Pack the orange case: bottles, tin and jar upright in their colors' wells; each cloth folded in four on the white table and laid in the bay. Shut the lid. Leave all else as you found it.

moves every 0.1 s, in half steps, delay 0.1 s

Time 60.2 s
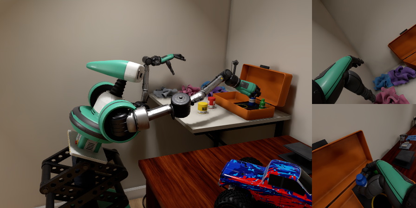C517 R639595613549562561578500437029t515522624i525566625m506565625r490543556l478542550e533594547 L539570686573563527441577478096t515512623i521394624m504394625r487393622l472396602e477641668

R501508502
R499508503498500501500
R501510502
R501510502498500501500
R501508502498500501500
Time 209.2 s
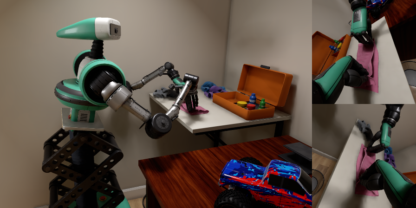C517 R550615601518598505494496600000t514543624i522550626m504547626r487547622l473549610e507606511 L542614638506600502427503569000t514458625i522447627m504453624r487453622l473451609e451606662

R501504494498494508500t501491500i500511501m499513500r500511501l498511501 L495508503498510504500t502506499i499492500m500486501r500489500l498485501
R501504497498494508500t500484500i500518501m500517501r499519500l499519501 L495508503498508504500t501516500i499487499m499482501r499481500l499478501
Rt501484500m500518500r500514500l500515500 L496504501499504503500t501518501i499484500m500486501r500485500l501485499
R499500498t500490500i500511499m500510499r501508499l501508499 L497502499i500490499m500488501r501491500
Rm500505499r501505500l501505499 Lt500505500i500496499m501494500r501495500l501498499
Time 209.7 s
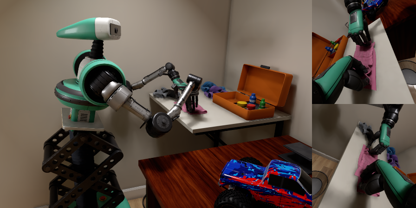C517 R549616600511599505490496599022t515528624i521565626m504566626r487565622l471567610e507605512 L540616638503600501432501573024t515473624i521433626m504436625r487435622l472431610e451606662

Lt500501500i500500499m500497500
Li500501500
Rr500501500 Ll500499500
Lt500499500
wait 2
R500492500 L501486502502498499500
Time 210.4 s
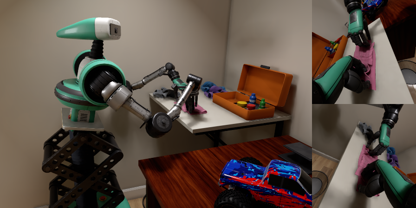C517 R549616600511599505490496599028t515525624i521568625m504568625r488568622l472571609e507605512 L540616638503600501432501573028t515475624i521432625m504432625r488431622l472429609e451606662

R501482497501502502500 L499474503501494497500
R502472496 L501468504501490494500
R505466492501504502500 L501468504502486496500
R509462485504504502500 L503476505503478498500
R512464475507504503500 L505486504503470498500
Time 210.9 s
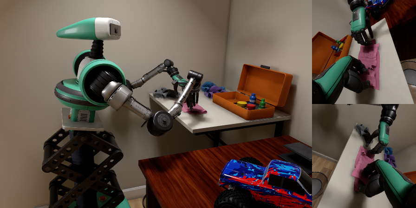C517 R550609598510599506492495600028t515525624i521568625m504568625r488569622l472571609e509603512 L541609639506600503424502565028t515475624i521432625m504432625r488431622l472429609e451604663

R519466464511506502500 L505494504503466498500
R524470456511506502500 L506494506503466498500
R526474449511506502500 L506494506503468498500
R530476447512506504500 L505496504503468498500
R532478443512506504500 L505498504504466499500
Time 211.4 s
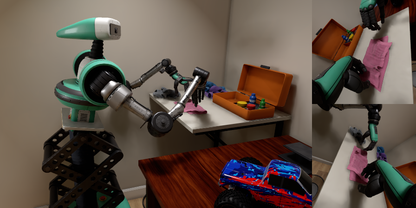C517 R556602588508599515497486599028t515525624i521568625m504568625r488569622l472571609e509602506 L543608641506600507409503541028t515475624i521432625m504432625r488431622l472429609e450605663

R532480443511506502500 L507498503503466501500
R529482445511504502500 L506498506502468499500
R528482448509504503500 L506498506502468499500
R526482449509504503500 L503500505503468501500
R526484449508502505500 L505502504503466501500
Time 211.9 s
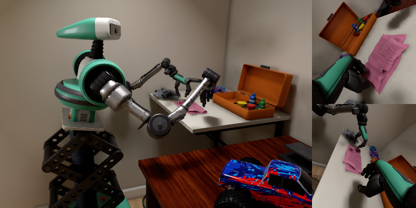C517 R564596573506597524502475597028t515525624i521568625m504568625r488569622l472571609e507601499 L544607642504599510401503512028t515475624i521432625m504432625r488431622l472429609e451606661

R526486449508502505500 L505502504500466500500
R528486448508504505500 L505502504500468500500
R528488448507504503500 L504504507500468500500
R526488449507504503500 L504504507500468500500
R524490456507502503500 L504504502500472500500
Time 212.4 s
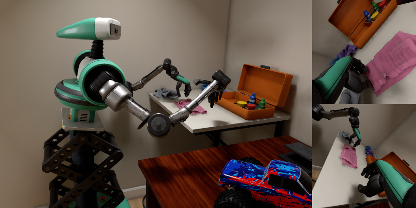C517 R572593560504595531506469595028t515525624i521568625m504568625r488569622l472571609e507599494 L545608644501599510402503481028t515475624i521432625m504432625r488431622l472429609e453606658

R517494465504502502500 L501502502503478501500
R511496476503502501500 L501502502503486501500
R507496486503500501500 L501502502500492500500
L501502502500496500500
R502500499 L500500500500498500500
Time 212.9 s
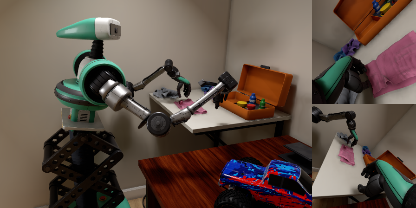C517 R576592553503594535508465593028t515525624i521568625m504568625r488569622l472571609e508597492 L546609644499599511406503466028t515475624i521432625m504432625r488431622l472429609e455606656

R500500500
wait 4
R498498501
hold
hold
hold
R493500512497500499500
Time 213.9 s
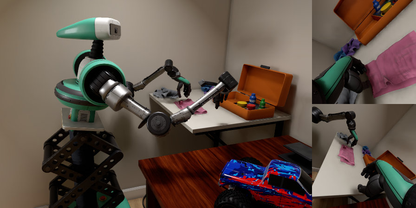C517 R576592553503594535508465593028t515525624i521568625m504568625r488569622l472571609e508597493 L546609644499599511406503466028t515475624i521432625m504432625r488431622l472429609e455606656

R486502523496500498500 L499500503500498500500
R478504536494498494500 L499500503500496500500
R469508547493496493500 L499500503500496500500
R458512561489496490500 L501500502500494500500
R453516571488496489500 L499502503500494500500
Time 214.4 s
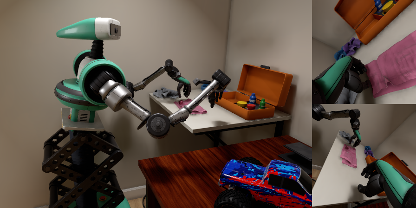C517 R569593563507596529504471596028t515525624i521568625m504568625r488569622l472571609e507600494 L546609645499599511407503463028t515475624i521432625m504432625r488431622l472429609e456606656

R451520575487494487500 L499504503500494500500
R450522573487494487500 L499506503500492500500
R450522569484496487500 L499506503500492500500
R450524566480498487500 L499506503500492500500
R447526566474500486500 L499508503500492500500
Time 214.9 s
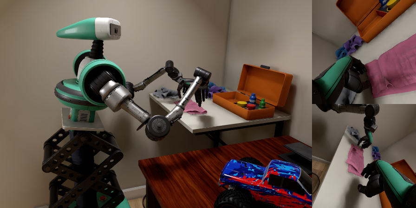C517 R557599580517597517498483599028t515525624i521568625m504568625r488569622l472571609e506603498 L546611646498599511410503457028t515475624i521432625m504432625r488431622l472429609e456606655

R446528567470500484500 L499508503500494500500
R450532562469500485500 L499510503500496500500
R457538552471502485500 L499512503500496500500
R472542537478502488500 L499512503
R485540522488500493500 L498510501
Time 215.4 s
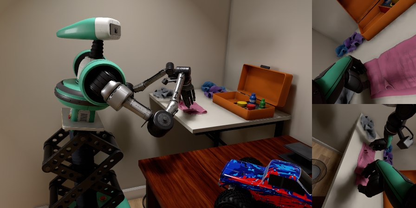C517 R545608595530595491499510599028t515525624i521568625m504568625r488569622l472571609e509602508 L546614646498599510412503453028t515475624i521432625m504432625r488431622l472429609e455607654

R495532510 L498508501
R498524504 L500506500
R498512501500500500500 L500502500
hold
R500500500
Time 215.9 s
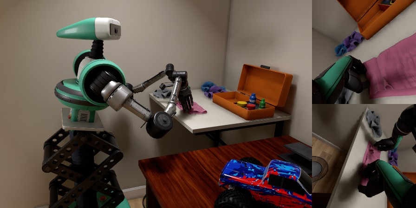C517 R544615597532594487499514599028t515525624i521568625m504568625r488569622l472571609e508604510 L546615647498599510412503453028t515475624i521432625m504432625r488431622l472429609e455608654

hold
R500500500
R500502500 L500502500
R502506499 L498506501
R502508499 L498508501
R502506499 L500506500
R502506499 L500506500
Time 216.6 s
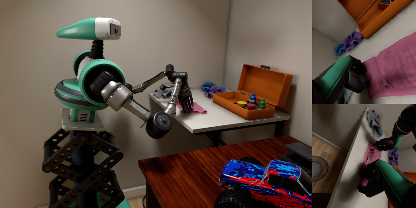C517 R544616597532594487499514599028t515525624i521568625m504568625r488569622l472571609e508604509 L546617647498599510412503453028t515475624i521432625m504432625r488431622l472429609e454609654

R503508498 L498506501
L498508501
hold
R503508498 L501508502t500501500
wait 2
Ri500501501
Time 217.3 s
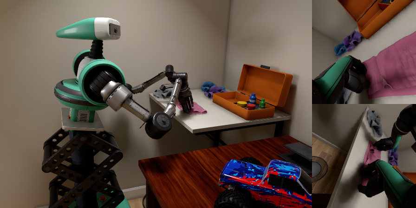C517 R544616597532594488499513599027t515525624i521567625m504568625r488569622l472571609e508604509 L546617647498599510412503453028t515475624i521432625m504432625r488431622l472429609e454609654

R504508495
R506508494i500502501 Li500499500
R506508491
R507508488
R507508486 L500510500
R509508485
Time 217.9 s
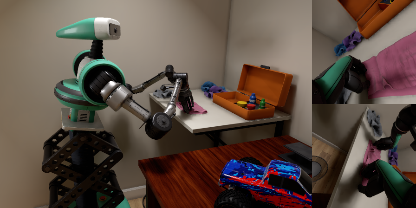C517 R545616596532594488499513599028t515525624i521570626m504568625r488569622l472571609e507604507 L546617647498599510412503453028t515474624i521432625m504432625r488431622l472429609e454609654

R509508485 Lt500501501i500499501
R509506485i500499500 L501508502
R508506483
R506506484
R506506487
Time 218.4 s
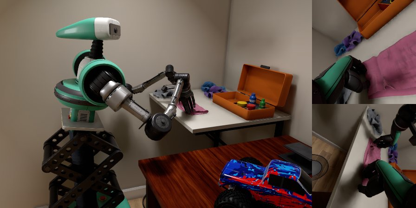C517 R547616592532594488499513599028t515525624i521570626m504568625r488569622l472571609e507604505 L546617647498599510412503453028t515475625i521432626m504432625r488431622l472429609e454609654

R507506488i501498499
hold
R504506495
hold
Lt501501500i500498500
Ri500500501
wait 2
R504506495 Lt501502500
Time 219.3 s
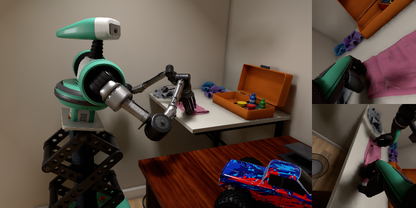C517 R547616590532594488499513599027t515525624i521567625m504568625r488569622l472571609e507604504 L546617647498599510412503453028t515475625i521432625m504432625r488431622l472429609e454609654

R505508492
R505508490
R507508488 Li500498500
R507506486 L500510500
R507506481i500501500
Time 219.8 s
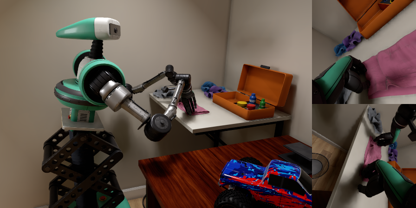C517 R548616589532594488499513599028t515525624i521568626m504568625r488569622l472571609e507604502 L546617647498599510412503453028t515475624i521432625m504432625r488431622l472429609e454609654

R507506481
R507506481 Li501498501
R506506484i500499500
R506506487
R505506490i500497500
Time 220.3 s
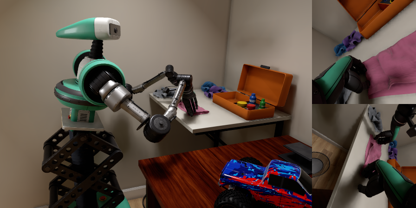C517 R549616585532594488499513599029t515525624i521571626m504568625r488569622l472571609e506604499 L546617647498599510412503453028t515475624i521432625m504432625r488431622l472429609e454609654

R505508492 Lt500501500
Ri500496499
Li500497501
Ri501495499
hold
Lt500501501
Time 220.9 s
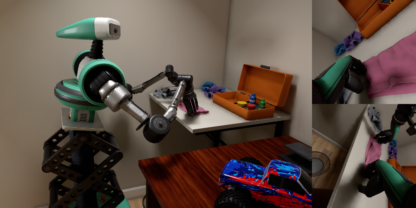C517 R549616584532594488499513599028t515525624i521569625m504568625r488569622l472571609e506604498 L546617647498599510412504453028t515475624i521432626m504432625r488431622l472429609e454609654

hold
Li500497500
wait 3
Ri500496500
L501508502
R503508501 Li500498501
R503508505
R503508508
R502508511i500499500
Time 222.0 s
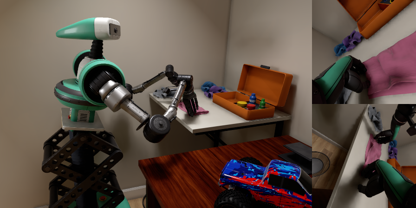C517 R549616585532594488499513599027t515525624i521566625m504568625r488569622l472571609e506604499 L546617647498599510412503453028t515475625i521432626m504432625r488431622l472429609e454609654

R502508513i500502500
R502506511i500504501 Lt500501500
R501506509i500506501
Ri500508502
Ri501509502
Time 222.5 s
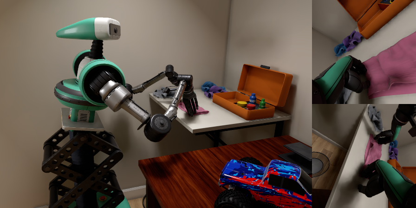C517 R550617587532594488499513599025t515525624i521562624m504568625r488569622l472571609e506604501 L546617647498599510412503453028t515475625i521432626m504432625r488431622l472429609e454609654

Ri501510502 Lt500501500
Ri501511502
Ri501511502
R501508502i501511502 Lt500496500i500504500m500505500r500505500l500505500
Ri501511502 Lt500495500i500506500
Ri501512502 L499510503499500503500m500505500r500506500l500505500
L499510503498500504500t500495500i500507500m500505500r500506500l500506500
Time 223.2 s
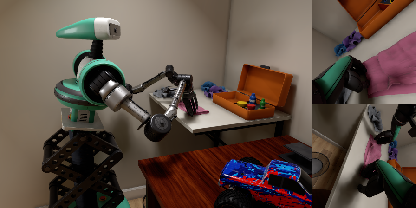C517 R550616587532594488499513599026t515525624i521566625m504568625r488569622l472571609e506604501 L546617647498599510412503453021t515472624i521436626m504437625r488436622l472434609e454609654

Ri501512502 Lt500495500i500507500m500505500r500506500l500506500
Ri501512502 Lt500495500i500507500m500505500r500506500l500506500
Ri501513502 Lt500495500i500508499m500505500r500506500l501506500
Lt500494500i500505499m500505500r500506500l501506500
L500510500t500493500i500502499m500506500r500506500l500506500
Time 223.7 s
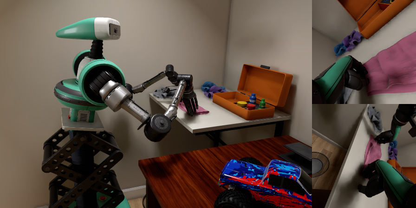C517 R550616587532594488499513599027t515525624i521567625m504568625r488569622l472571609e506604501 L546617647498600510412503453009t515467625i521442626m504444626r488445622l473443610e454609654

Ri501513502 Lt500492499m500506500r500506500l500506500
Lt500497499m500506500r500506499l500506500
Lm500506500
Ri501513502 Lt501490498i500505499m500500499r500501500l500501499
Lt501486496i500507498m500500498
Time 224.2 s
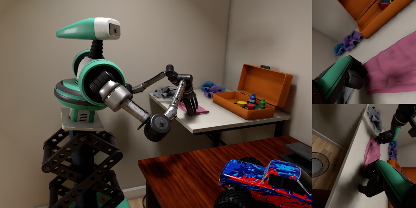C517 R550616587532594488499513599027t515525624i521568625m504568625r488569622l472571609e506604501 L546617647497600510412502453004t514466625i521441626m504452626r488453621l472451610e454609654

Lt502484496i500508498l500499500
hold
hold
Ri501512502 Lt502487496m501501500l500501500
hold
Lr500501500
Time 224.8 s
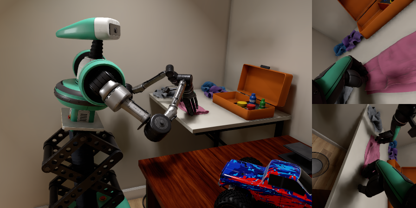C517 R550616587532594488499513599028t515525624i521569625m504568625r488569622l472571609e506604501 L546617647497600510412502453000t514459624i521444626m504451624r488452622l472450609e454609654

hold
L501508502
L500502500
L501496497501502502500
L504488495503506501500i499507498
L506478491503506501500
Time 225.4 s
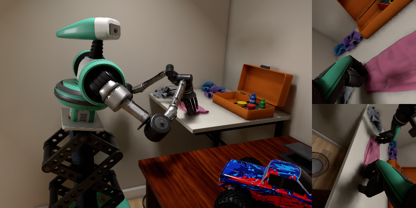C517 R550616587532594488499513599028t515525624i521568626m504568625r488569622l472571609e507604501 L546616646497599511411502454000t514459624i521444626m505451625r488453622l472451609e455608654

L506468487504506502500
L508464483504508502500t502490497
L510464479504508502500
L511468476504508502500
L512470475507508503500m500502499e521470503
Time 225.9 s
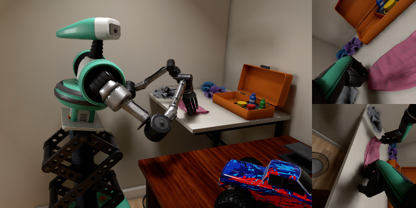C517 R550616587532594488499513599028t515525624i521568626m504568625r488569622l472571609e507604501 L547607642497599514409503459000t514458624i521444626m505451624r488453622l472451609e459605653

L512474475508508502500t502490496e519464511
Ri502512501 L510478479506506501500e515468509
L508486483503504501500e513478506
L507492488503504501500e509482506
L504496495e506488506
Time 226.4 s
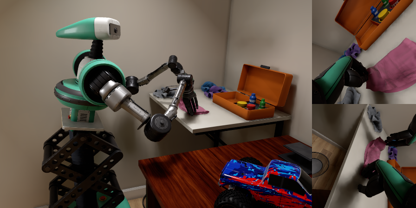C517 R550616587532594488499513599028t515525624i521569625m504568625r488569622l472571609e507604501 L550601636496598520406504465000t514458624i521444626m505451624r488453622l472451609e464596655

L503496498e502492503
Ri501511502
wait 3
Ri501511502
hold
L503502501
hold
Ri500511501
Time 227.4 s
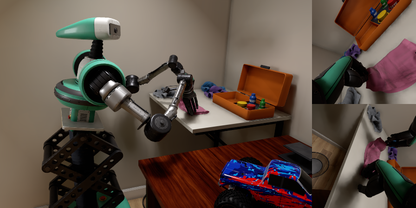C517 R550616587532594488499513599028t515525624i521568626m504568625r488569622l472571609e506604501 L550601635496598520406504466000t514458624i521444626m505451624r488453622l472451609e464595655

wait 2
R502502499 L502500499501502502500
R502492499 L502498496
R502480499499500503500i501509501 L503494491503504501500
R502468496502500503500i501502500 L503490486504506499500
R510460482512500507500i500493499 L504484481504506499500e511484498
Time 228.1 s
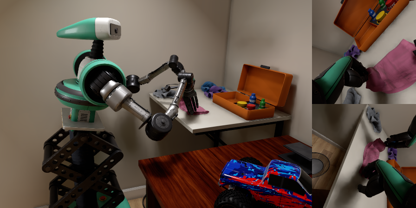C517 R550612587531594488498513599033t515525624i521579627m504568625r488569622l472571609e508602502 L551600634497597523405504469000t514458624i521444626m505451624r488453622l472451609e465594654

R521460462521498510500i500490499 L508484476507506500500e514470500
R534464446526498514500 L510486472508506502500e517462501
R544470435528498513500i500496499 L510486472510504501500e519460500
R545476430526500514500 L510488472510504501500e518464498
R543474431526500514500 L510492472508506502500e517464496
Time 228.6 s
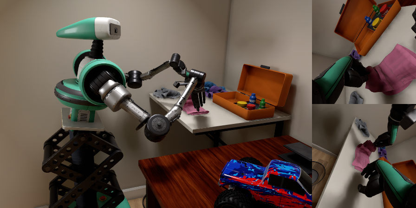C517 R558604575521597508497493600028t515525624i521569625m504568625r488569622l472571609e506601495 L553596628497595530404505473000t514458624i521444626m505452624r488453622l472451609e469587654

R542476437522502515500 L510496472509506503500e515472490
R542478439519504514500 L509500473511506502500
R540480438517506515500 L509500473510506501500
R539480439516508513500 L510500475510504501500
R534484446513506513500 L508500476510504501500
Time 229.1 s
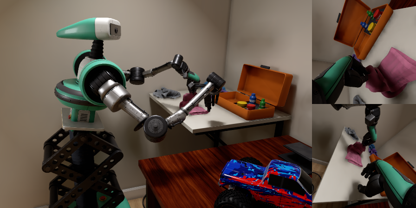C517 R570597557507596528504472596028t515525624i521569625m504568625r488569622l472571609e504599488 L556596620497592540402506479000t514458624i521444626m505452624r488453622l472451609e474580650

R529488457511504510500 L506500480508504502500
R521492470509504506500 L503500486506504501500
R511496481505502504500 L503500493
R506498491 L501500497
hold
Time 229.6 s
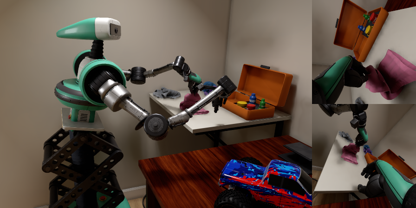C517 R575595550502594534507466594028t515525624i521569625m504568625r488569622l472571609e505597488 L557596617497590544402506481000t514458624i521444626m505452624r488453622l472451609e475579647

hold
hold
L500498500502500499500
hold
L499500496
L502504492503502501500
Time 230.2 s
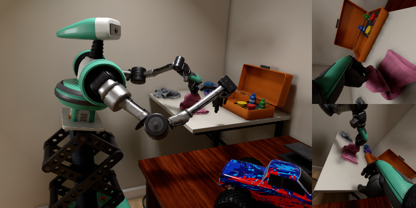C517 R575596550503594534507466594028t515525624i521569625m504568625r488569622l472571609e506597488 L557596617498590545402507482000t514458624i521444626m505452624r488453622l472451609e475579647

L503506486507504500500
L505506482510504501500
L505510475513506501500
L506516470514508500500
L510520467514508500500
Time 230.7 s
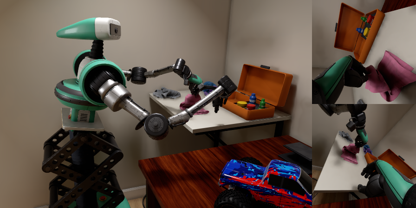C517 R575596550503594534507466594028t515525624i521569625m504568625r488569622l472571609e506597488 L558598612499585552401507486000t515458624i521444626m505452624r488453622l472451609e477579642

L511520469514506500500e510488472
L510524467514506500500e511480476
L510526467514508500500e511478476
L510532467513508501500e510482475
L512530468512506500500e509482470
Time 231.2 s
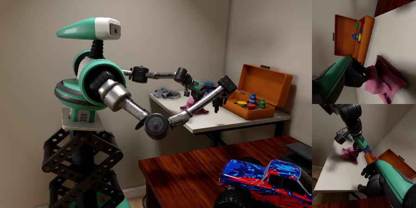C517 R575596550503594534507466594028t515525624i521569625m504568625r488569622l472571609e506597488 L561604604502577563401508494000t515458624i521444626m505452624r488453622l472451609e480575635

L511532469512506500500e506486470
L509532470509508499500e505496471
L508528476504508499500
L506524480503508501500
L505516485503506501500
